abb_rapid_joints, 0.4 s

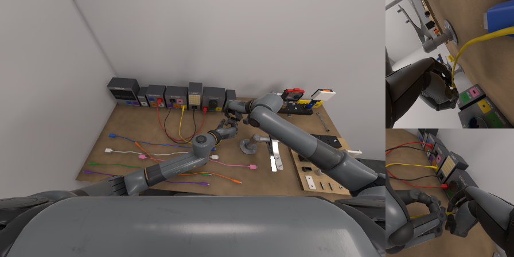R joints 10 60 -31 122 47 -51 15, 521 -196 897, 3 6 -100, 83 56 5, 0, tips 16 35 107, 25 54 109, 6 45 64, -14 42 57. L joints 16 15 -64 92 -48 -17 -14, 488 -178 908, 95 -22 -21, 24 97 4, 15, tips 20 -26 124, 25 -68 125, 6 -49 119, -12 -33 68. Torso joints 700. Base. Head 0 58. Camera 119 0 1440, 53 0 -85, 0 -100 0
T_ROB_R: MoveAbsJ [10.4,59.8,-31.3,121.5,47.2,-50.9,14.9], vmax, fine, tool0;
T_ROB_R: g_MoveTo 0.0;
T_ROB_R: Set_thumb [15.7,35.1,107.1];
T_ROB_R: Set_index [24.6,54.3,108.9];
T_ROB_R: Set_middle [5.6,44.9,63.6];
T_ROB_R: Set_ring [-13.5,42.5,56.6];
T_ROB_L: MoveAbsJ [15.7,14.7,-64.5,91.8,-48.4,-16.6,-13.6], vmax, fine, tool0;
T_ROB_L: g_MoveTo 15.5;
T_ROB_L: Set_thumb [20.1,-26.4,124.3];
T_ROB_L: Set_index [25.4,-67.9,124.6];
T_ROB_L: Set_middle [5.6,-48.9,119.2];
T_ROB_L: Set_ring [-12.4,-33.2,67.9];
Set_torso [699.5];
Set_base [0.0,0.0,0.0];
Set_head [-0.1,58.1];

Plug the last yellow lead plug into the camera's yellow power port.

T_ROB_R: MoveAbsJ [10.4,59.8,-31.2,121.6,47.3,-50.8,14.9], vmax, fine, tool0;
T_ROB_R: Set_thumb [19.7,45.1,102.1];
T_ROB_R: Set_index [23.6,44.0,101.8];
T_ROB_R: Set_middle [5.6,45.1,64.2];
T_ROB_R: Set_ring [-13.4,42.6,57.2];
T_ROB_L: MoveAbsJ [14.9,10.8,-62.0,87.2,-51.6,-13.8,-13.1], vmax, fine, tool0;
T_ROB_L: Set_thumb [20.0,-26.5,124.3];
T_ROB_L: Set_index [25.8,-68.1,124.7];
T_ROB_L: Set_middle [5.6,-48.6,118.9];
T_ROB_L: Set_ring [-12.6,-33.4,67.1];
